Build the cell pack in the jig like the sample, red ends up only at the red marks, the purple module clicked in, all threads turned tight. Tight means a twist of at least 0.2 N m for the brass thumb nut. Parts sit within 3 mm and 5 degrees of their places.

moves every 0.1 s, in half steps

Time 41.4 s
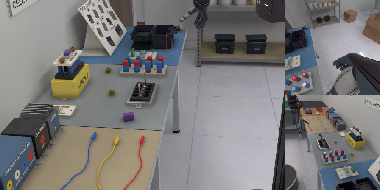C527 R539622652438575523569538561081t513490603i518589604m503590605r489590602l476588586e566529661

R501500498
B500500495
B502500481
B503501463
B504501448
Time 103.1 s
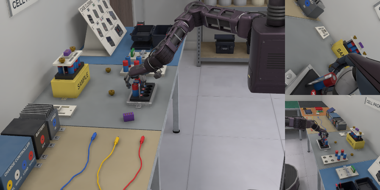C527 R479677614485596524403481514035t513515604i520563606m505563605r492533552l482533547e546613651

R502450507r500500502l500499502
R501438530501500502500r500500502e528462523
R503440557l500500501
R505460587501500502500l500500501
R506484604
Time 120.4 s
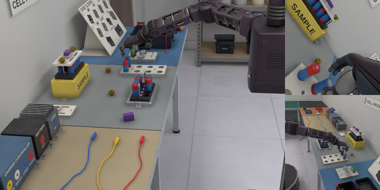C527 R469672693480594527404475514035t513516605i520563606m505563605r492534555l482533550e561615663

R492540520
R499528502
hold
R501500496
hold
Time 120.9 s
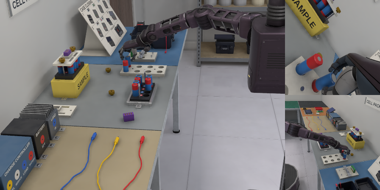C527 R467678696479594528404474514035t513516605i520563606m505563605r492534555l482533550e558620661

hold
Rt500506500i500493500m500495500
hold
Ri500493500m500495500
Rt500505500i500493499m500495500
Rt500500499i500497499m500495500
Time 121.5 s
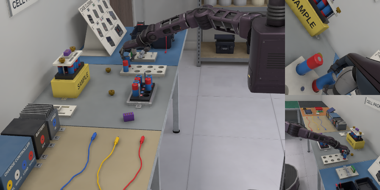C527 R467678696479594528404474514024t512520605i520556606m505557605r492534555l482533550e558620661

Rm500495500
Rm500495500
Rt500502500m500499500
Rt501509499i500496500m500498499r500500499l500500499
Rt501516496i499493498m500495497r500500497l500500498
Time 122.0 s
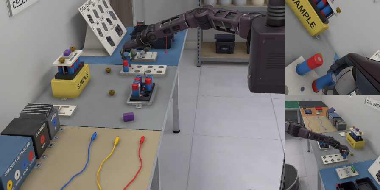C527 R467678696479594528404474514022t512519604i520555605m505554606r492534555l482533550e558620661

Rt502520494i499491497m499492496l501500498
Rt501518495l501500498
R501484496t502518495i499490497m499492497r500500498l501500498
R501460496r500500498
R502434494i498490497r500500498l500500498
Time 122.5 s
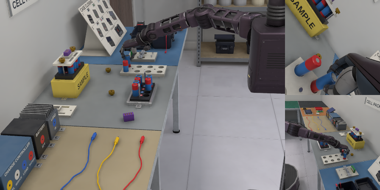C527 R467675696479594528404474514019t512521604i521554605m505552605r492534552l483533547e559619661

R504420489r500500498l500500498
R503420470e515450511
R503430442501500498500r500500498l500500498
R502448413
R502472392499500498500
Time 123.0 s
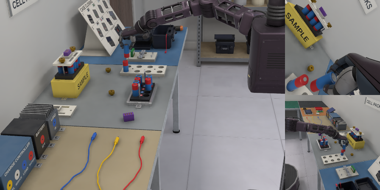C527 R467659686479594528404475514019t512521604i520554605m505552605r492534549l482533544e563607663

R505488382t502519495r499501499l500501499
R508494377
R516496377498500499500e499490498
R525496378497500497500e494486494
R534496381r500501499l500501499e494486494
